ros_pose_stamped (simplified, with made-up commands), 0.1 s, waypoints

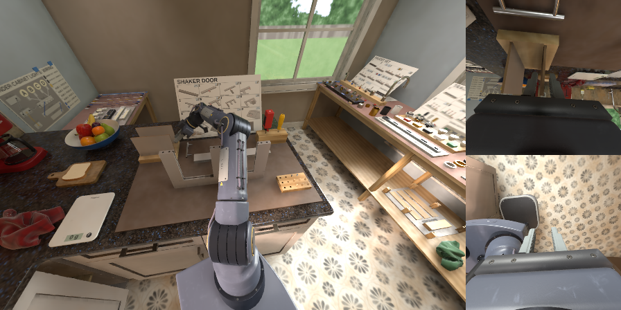R 201 -329 1126, -1 0 -100, 0 -100 0, 32. L 6 818 1054, -72 19 -67, -27 -96 1, 24. Base. Head 65 45. Camera 5 76 1594, 30 64 -70, 91 -42 0
right_pose: {position: {x: 0.2007, y: -0.3289, z: 1.1261}, orientation: {x: -1.000, y: 0.000, z: 0.004, w: 0.002}}
right_gripper: {position: 0.0323}
left_pose: {position: {x: 0.0058, y: 0.8181, z: 1.0545}, orientation: {x: -0.904, y: 0.124, z: 0.405, w: 0.052}}
left_gripper: {position: 0.0239}
base: {forward: 0.0000, left: 0.0000, turn_left: 0.000}
head: {pan: 1.138, tilt: 0.781}

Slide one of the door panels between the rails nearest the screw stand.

left_pose: {position: {x: -0.0059, y: 0.8213, z: 1.0425}, orientation: {x: -0.905, y: 0.125, z: 0.404, w: 0.055}}
base: {forward: 0.0000, left: -0.0001, turn_left: -0.001}
head: {pan: 1.136, tilt: 0.781}
